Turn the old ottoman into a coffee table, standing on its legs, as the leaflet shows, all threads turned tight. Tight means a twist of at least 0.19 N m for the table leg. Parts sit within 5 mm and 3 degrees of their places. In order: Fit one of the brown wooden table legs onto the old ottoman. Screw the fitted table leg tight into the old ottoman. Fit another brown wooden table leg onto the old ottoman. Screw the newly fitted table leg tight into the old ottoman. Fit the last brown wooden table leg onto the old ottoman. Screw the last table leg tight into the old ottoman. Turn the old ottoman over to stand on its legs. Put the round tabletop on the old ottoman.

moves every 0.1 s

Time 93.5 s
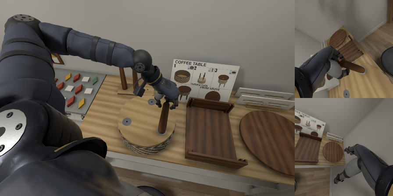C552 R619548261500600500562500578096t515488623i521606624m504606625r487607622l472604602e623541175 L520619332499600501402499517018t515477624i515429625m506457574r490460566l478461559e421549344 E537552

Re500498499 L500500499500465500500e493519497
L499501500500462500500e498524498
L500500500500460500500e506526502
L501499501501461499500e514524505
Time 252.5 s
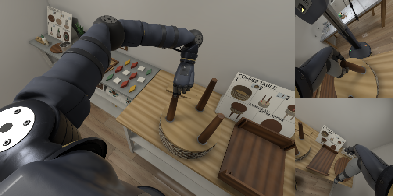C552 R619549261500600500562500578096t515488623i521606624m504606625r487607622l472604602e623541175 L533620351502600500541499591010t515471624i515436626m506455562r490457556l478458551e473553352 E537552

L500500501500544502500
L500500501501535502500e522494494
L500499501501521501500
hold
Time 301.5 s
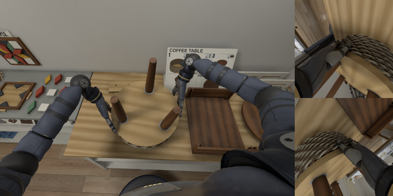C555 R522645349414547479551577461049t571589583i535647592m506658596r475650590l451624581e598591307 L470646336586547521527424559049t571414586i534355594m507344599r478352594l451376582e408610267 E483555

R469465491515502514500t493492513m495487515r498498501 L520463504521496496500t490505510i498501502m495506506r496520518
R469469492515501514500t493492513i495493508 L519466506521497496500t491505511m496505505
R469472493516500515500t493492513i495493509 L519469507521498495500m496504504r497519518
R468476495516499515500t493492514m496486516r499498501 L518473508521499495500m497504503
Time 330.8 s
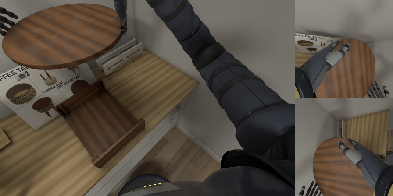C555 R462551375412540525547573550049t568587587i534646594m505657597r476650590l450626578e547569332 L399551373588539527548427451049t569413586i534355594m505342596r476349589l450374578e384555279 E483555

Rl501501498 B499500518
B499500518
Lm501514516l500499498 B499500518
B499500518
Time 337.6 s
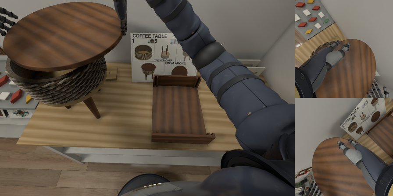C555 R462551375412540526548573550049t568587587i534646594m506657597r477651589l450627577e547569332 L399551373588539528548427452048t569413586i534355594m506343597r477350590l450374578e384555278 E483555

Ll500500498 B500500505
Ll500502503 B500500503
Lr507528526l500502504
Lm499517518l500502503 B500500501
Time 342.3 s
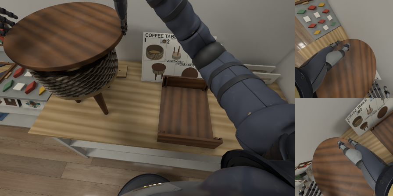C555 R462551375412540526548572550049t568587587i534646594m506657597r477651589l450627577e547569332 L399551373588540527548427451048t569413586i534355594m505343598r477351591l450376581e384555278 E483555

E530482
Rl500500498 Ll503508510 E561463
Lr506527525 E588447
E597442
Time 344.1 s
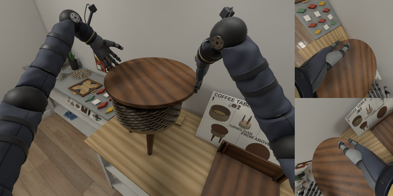C538 R532559372435542564567572520049t568587587i534646594m506657597r477651589l450627577e587575295 L475560400590539482518426435048t569413586i534355594m506343598r477352593l451376582e419562323 E511538

R474499503505496508500m500482518l500500499 L518501490496504489500m498503503
R474499503504496508500r504472527l500500499 L518500490496505489500m498502502l503506508
R474499502l500500499 L517500490496505489500m498501501
R474500502505496508500l500500499 L517500490496504489500m498501500l502506507
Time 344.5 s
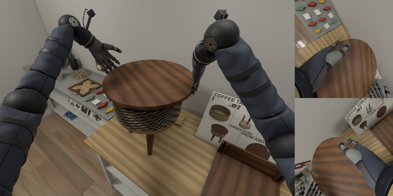C538 R530561373436544563568571519049t568587587i534646594m506657598r477651589l450627577e585575295 L473564401591537481517424437049t569413586i534355594m506343597r477351592l451376582e418564323 E511538

R474501502505496508500l500500499 L518501491m498500499r507526524l503506508
R476502502l500500499 L520501491m498500499
R478503502l500500499 L521501491497504490500m498499498
R477504503m500483518l500500499 L520501491m498499497l503506507
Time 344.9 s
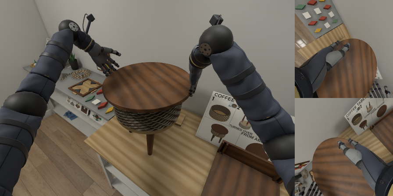C538 R529564373437545563568571518049t568587587i534646594m506657598r477651589l450627577e584577295 L472568401591536480517424437049t569413586i534355594m506342596r477351591l451376582e417566323 E511538

R477503503l500500499 L520500491m498499497
R478503502506496510500l500500499 L521498491498503491500m498499496l502506507
R480504500507496512500l499500499 L523495490499503492500m498498496l502506507
R481504499l499499499 L525494489499503493500m498498495l502505506
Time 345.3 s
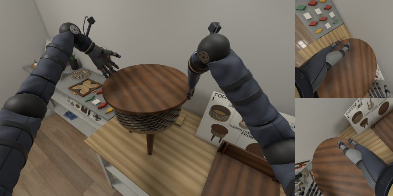C538 R528569374436543564567572519049t568587587i534646594m506657598r477651589l450627577e585580294 L471570401590538480518425436049t569413586i534355594m505341595r477351591l451376582e417567322 E511538

R482502500507496512500m499483518 L525495489499503493500l502505505
R481501500r503473527 L524495490m499498495r506527525l502504504
R481499500506496511500 L524496490498503491500m499498495l502504504
R480496501 Lm499498495r506527525l502503503
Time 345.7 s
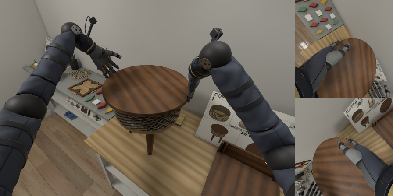C538 R529571373434540564565573521049t568587587i534646594m506657598r477651589l450627578e586584293 L472570401589541480520426435050t569413586i534355594m505340593r477350590l451375581e417567322 E511538

Lm499498495l501503503
Rm499483517r503472527 Ll501503502
Lm500498496l501502502
R480496501 L520495493m500499496
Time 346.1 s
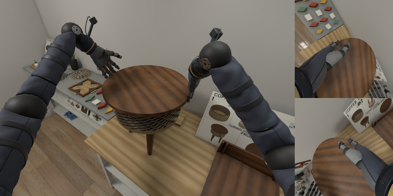C538 R529571373435540564565573521049t568587587i534646594m506657598r477650590l450626578e586584293 L472570401589541480520426435051t569413586i534355594m505339591r477349588l451374578e416568323 E511538

R484496500r503472526 L515495495m500499497l501503504
R489496498m499484516 L509496497m500500498l500503503
R495496495l500501497 L503496500m500499497l500503504
R500495493m498486513r502474523l501499500 L497496503m500501499r505527526
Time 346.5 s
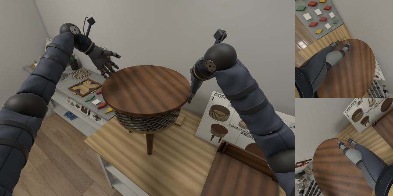C538 R531571372433538564563574522046t568587587i534646594m506651604r477644598l450625580e587585291 L470570402590538479517425436050t569413586i534355594m505340593r477353595l451376581e417567323 E511538

R506495491m498489510r502477520l501499502 L490495506m501502503r505524523l501502504
R511495488m499493507r503481516e516508488 L483495508m501502504l500500501
R515494486m500498502r504486511 L478493508r505514512
R519493483m500504497r504491508 L474493504r503506505
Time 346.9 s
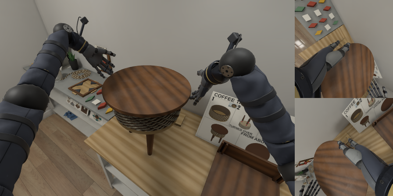C538 R537570367430533564559577526043t568587587i534646594m505644611r479629612l451624582e594588287 L462569407591533477512423437049t569413586i534355594m506343597r482373614l451377582e420561324 E511538

R521495474m501511489r502497502 L466497496r499493494
R523499467m501511488r499511491 L460500489500500500500r496482484
R521501463m501508491r498517485 L461501486r495482482
R518501462r498517484 L467501485r497488487
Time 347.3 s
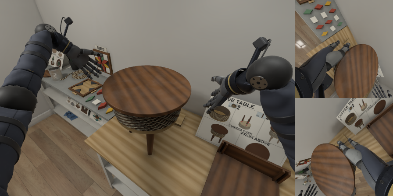C538 R546569353430531564558577526049t568587587i534646594m506657598r478641602l451624582e603592279 L447569403591533477512423437049t569413586i534355594m506343597r478355597l451377582e413560322 E511538

R517501465r498510488 L476500487
R515501471 L484500490
R511501478e514501485 L492499495r500499499
R508500485
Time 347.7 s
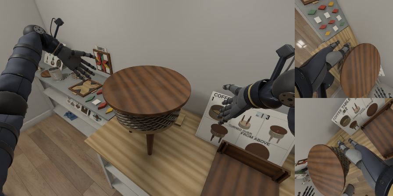C538 R551569342430531564558577526049t568587587i534646594m506657598r477645597l451624582e609594271 L440569400592533477512423437049t569413586i534355594m506343597r477352594l451377582e407562320 E511538

R504500493r500503496 L500500501
hold
hold
hold
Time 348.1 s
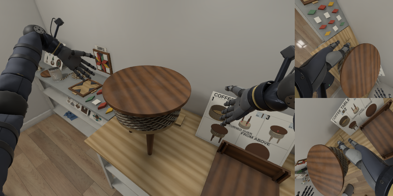C538 R552570340429531564558577526049t568587587i534646594m506657598r477646596l451624582e611594269 L440569400592533477512423437049t569413586i534355594m506343597r477352594l451377582e408562320 E511538

hold
hold
hold
hold
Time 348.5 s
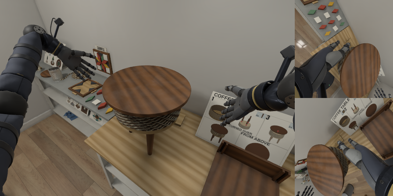C538 R552570340429531563558577526049t568587587i534646594m506657598r477646596l451624582e611594269 L440569400592533477512423437049t569413586i534355594m506343597r477352594l451377582e407562320 E511538

hold
hold
hold
hold
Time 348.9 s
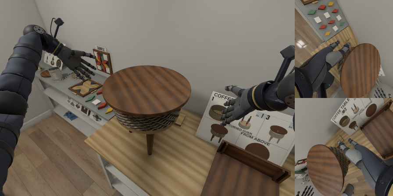C538 R552570340429531563558577526049t568587587i534646594m506657598r477646596l451624582e611594269 L440569400592533477512423437049t569413586i534355594m506343597r477352594l451377582e408562320 E511538

done
